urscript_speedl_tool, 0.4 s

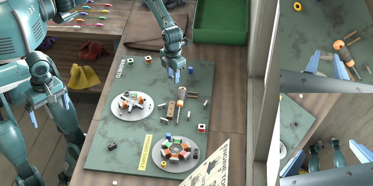R -342 1044 1070, 0 100 0, -76 0 -65, 110. L 73 1217 1433, 1 100 0, 54 -1 -84, 31. Base. Camera 1301, -3 67 74, 100 5 0

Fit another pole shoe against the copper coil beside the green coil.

speedl(in_tool([0.000, 0.000, 0.000, 0.00, 0.00, 0.00]), a=5) # right
rq_move(0) # right
speedl(in_tool([-0.258, -0.009, -0.002, 0.00, 0.00, 0.40]), a=5) # left
rq_move(255) # left
set_base([0.000, 0.000, 0.000])
